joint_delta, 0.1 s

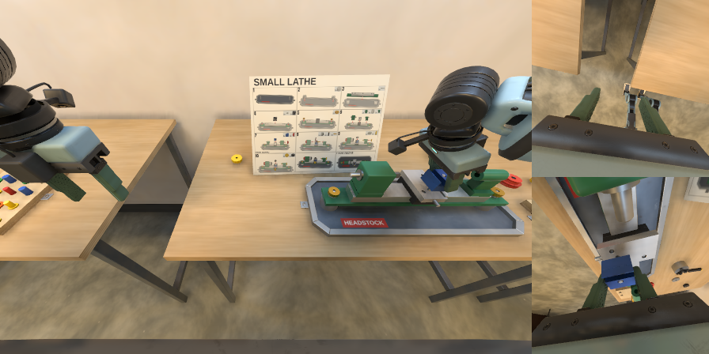R joints 142 57 -112 109 82 -107 -43, 482 -407 141, 0 -50 -87, 100 0 0, 44. L joints 139 65 -90 123 108 -101 -120, 397 298 192, 1 0 -100, 1 -100 0, 69. Torso joints 397. Base. Head 0 46. Camera 198 0 441, 69 0 -72, 0 -100 0

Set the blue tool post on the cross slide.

R496499477505493523511490
